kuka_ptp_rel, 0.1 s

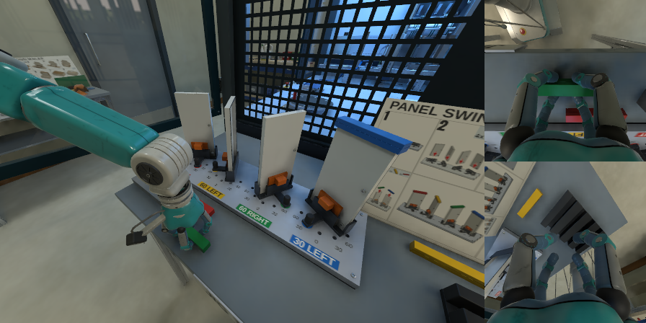R joints 42 75 -48 127 80 -88 -109, 344 -329 217, 0 0 -100, -98 21 0, 36, tips 0 -24 123, 25 0 123, 0 25 123, -25 0 123. L joints 43 53 -85 115 49 -68 23, 291 236 9, 0 -1 -100, -56 83 0, 33, tips 0 23 124, 23 0 124, 0 -24 123, -24 0 124. Torso joints 570. Base. Head 25 37. Camera 155 37 375, 73 34 -60, 42 -91 0

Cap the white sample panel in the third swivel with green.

R: GRIP(36.6)
L: GRIP(13.4)
L: SET_thumb({thumb_x 0.0, thumb_y -11.9, thumb_z -7.9})
L: SET_index({index_x -15.5, index_y 0.0, index_z -12.8})
L: SET_middle({middle_x 0.0, middle_y 14.8, middle_z -12.9})
L: SET_ring({ring_x 15.9, ring_y 0.0, ring_z -12.9})
